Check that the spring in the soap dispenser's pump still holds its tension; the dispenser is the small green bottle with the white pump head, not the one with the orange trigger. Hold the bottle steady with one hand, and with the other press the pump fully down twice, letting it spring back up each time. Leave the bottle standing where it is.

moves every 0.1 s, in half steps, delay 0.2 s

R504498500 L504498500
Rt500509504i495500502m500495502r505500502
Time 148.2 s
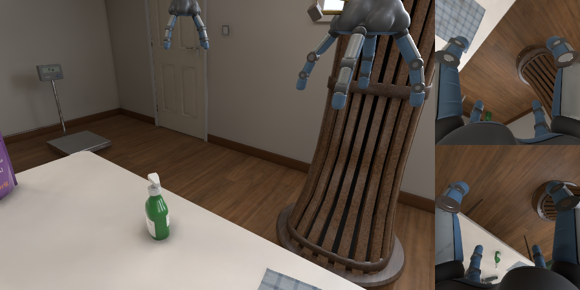C524 R465515549500600500580500440195t500390679i609500679m500609679r391500679e520438461 L570528387500600500420500560196t500610679i610500679m500390679r390500679e610462483

Rt500544512i477502509m500477509r523501509
Rt500583508i450503512m499450512r550502512
Rt500607487i440505509m499440509r560503509
Rt500590471i446504502m499446502r554503502
Rt500550475i468502499m500468499r532502499
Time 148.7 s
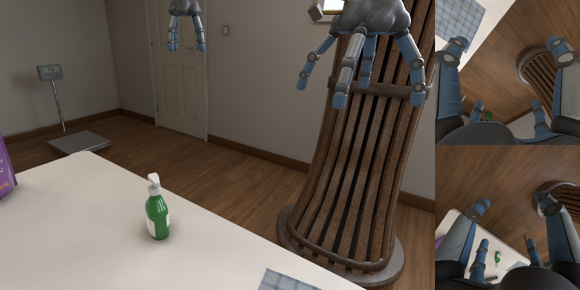C524 R465515549500600500580500440103t500455691i577502690m500577690r423501690e520438461 L570528386500600500420500560196t500610679i610500679m500390679r390500679e610462483

Rt500518488i491500500m500492500r509501500
Rt500505496i499500499m500499499r501500499
Rt500496503i494498490m500494490r506498490
Rt500490507i490496469m501490469r510497469
Rt500484510i498495449m501498449r502497449
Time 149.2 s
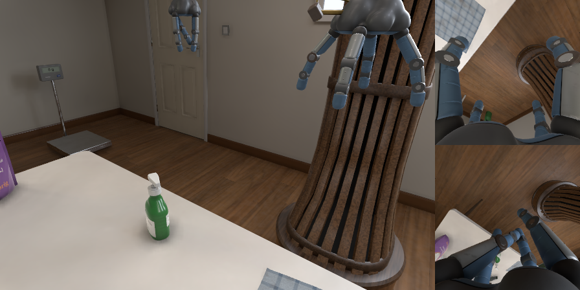C524 R465515549500600500580500440000t500524663i537505690m499538690r463504690e520438461 L570528387500600500420500560196t500610679i610500679m500390679r390500679e610462483

Rt500480512i506497455m501501457r494498455
Rm501498469
Rt500490505i505500495m500504489r495500495
Rt500497502i503500497m500503494r497500497
hold
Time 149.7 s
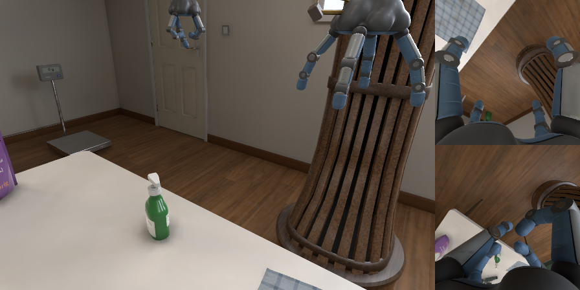C524 R465515549500600500580500440011t500502678i532500634m500532637r468500634e520438461 L570528387500600500420500560196t500610679i610500679m500390679r390500679e610462483

R502500501 L502502501
R502506501e499508502 L502508501e496506495
R504514500e500518500 L504516500e496516495
R504522500e500526500 L504522500e498524496
R503528499e500532500 L502528501e498530496
